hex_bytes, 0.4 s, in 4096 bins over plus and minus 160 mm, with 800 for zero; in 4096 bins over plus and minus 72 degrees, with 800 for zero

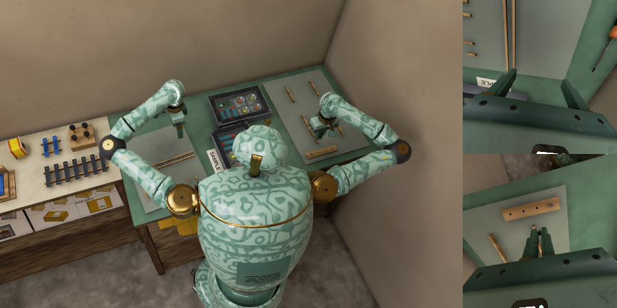R 427 1250 885, 1 100 -1, -94 0 -34, 8. L -163 1222 897, 0 100 0, -35 0 94, 90. Base. Camera 2138, 4 85 53, 100 -5 0

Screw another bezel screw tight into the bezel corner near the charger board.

71180A7F5800800800FF38008008008008008002E1800800800
